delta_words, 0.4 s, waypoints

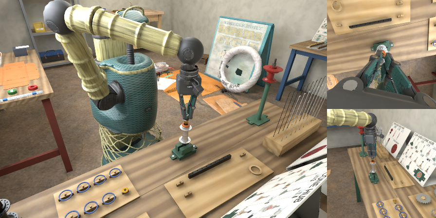R 90 413 655, 2 100 -1, -100 2 -7, 11. Base. Camera 622, 0 52 85, 100 0 0

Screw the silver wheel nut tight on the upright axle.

R right 1 down 2 away 2 tipaway 1 cw 52 close 11 B500500500
